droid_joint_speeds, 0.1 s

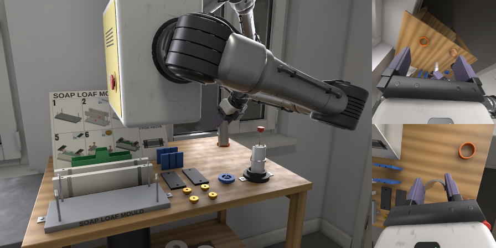R joints 71 6 -90 108 -104 54 -8, 332 186 155, -18 61 -77, 96 29 0, 46. L joints 133 -17 146 99 46 53 -24, 533 320 277, 0 0 -100, 36 -93 0, 94. Torso joints 503. Base. Camera -162 -673 387, 36 90 -24, 93 -37 0

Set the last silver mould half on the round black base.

[0.01, 0.65, 0.04, 0.56, -0.15, 0.04, 0.22, 0.62, 0.00, 0.00, 0.00, 0.00, 0.00, 0.00, 0.00, 0.00, 0.000, 0.000, 0.000, 0.00]
